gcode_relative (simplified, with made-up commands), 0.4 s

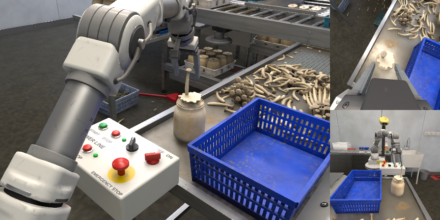R 691 252 1054, 39 15 -91, 35 -94 0, 57. Camera 1 -293 1408, 64 59 -49, 68 -73 1

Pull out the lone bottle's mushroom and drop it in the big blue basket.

G91 G1 X22.8 Y17.8 Z-48.4 A-0.2 B0.0 C0.6 S28.5
